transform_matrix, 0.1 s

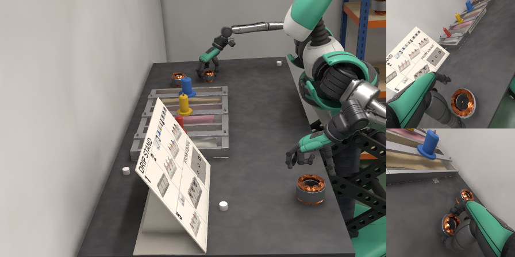R 491 -475 28, 1 -1 -100, 94 35 1, 50, tips 16 16 124, 23 81 126, 6 81 125, -10 40 65, -21 39 58. L 238 515 108, 1 0 -100, -87 49 -1, 96, tips 15 12 123, 24 -104 125, 6 -106 125, -10 -41 66, -22 -39 60. Base. Camera 539 1632 845, 2 -89 -46, -100 1 -7
right matrix: -0.347 0.938 0.008 0.491 0.938 0.347 -0.006 -0.475 -0.008 0.005 -1.000 0.028; gripper: 0.050; thumb: 0.016 0.016 0.124; index: 0.023 0.081 0.126; middle: 0.006 0.081 0.125; ring: -0.010 0.040 0.065; little: -0.021 0.039 0.058
left matrix: -0.488 -0.873 0.011 0.238 -0.873 0.488 -0.003 0.515 -0.003 -0.011 -1.000 0.108; gripper: 0.096; thumb: 0.015 0.012 0.123; index: 0.024 -0.104 0.125; middle: 0.006 -0.106 0.125; ring: -0.010 -0.041 0.066; little: -0.022 -0.039 0.060
base: 0.000 0.000 0.000

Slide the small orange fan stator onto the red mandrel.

right matrix: -0.348 0.938 0.009 0.492 0.938 0.348 -0.006 -0.475 -0.008 0.006 -1.000 0.028; gripper: 0.034; thumb: 0.016 0.031 0.122; index: 0.023 0.074 0.125; middle: 0.006 0.075 0.124; ring: -0.010 0.040 0.064
left index: 0.024 -0.105 0.124; middle: 0.006 -0.105 0.125; little: -0.021 -0.039 0.060
